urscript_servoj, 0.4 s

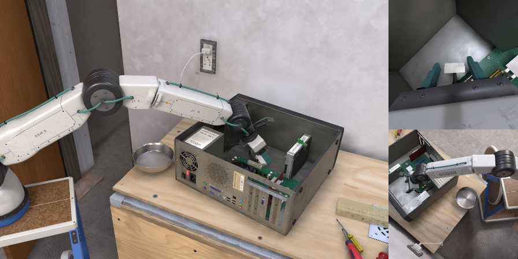R joints 97 55 58 10 35 -17, 148 -934 912, 4 -54 -84, -100 -6 0, 64. Camera -808 -350 1725, 80 -27 -54, -31 -95 0
servoj([1.6919, 0.9660, 1.0072, 0.1762, 0.6123, -0.3014])
rq_move(107)

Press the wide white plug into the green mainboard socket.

servoj([1.6717, 0.9922, 0.9314, 0.0435, 0.7317, -0.0859])
rq_move(122)
